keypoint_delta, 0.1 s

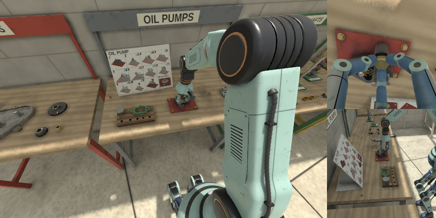R 115 546 488, 0 100 1, -99 0 16, 18, tips 0 -17 146, 15 8 146, -15 8 146. Base. Camera 633, 0 79 61, 100 0 0

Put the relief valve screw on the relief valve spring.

R501501500480500492517500508t500514494i481490489m519489489
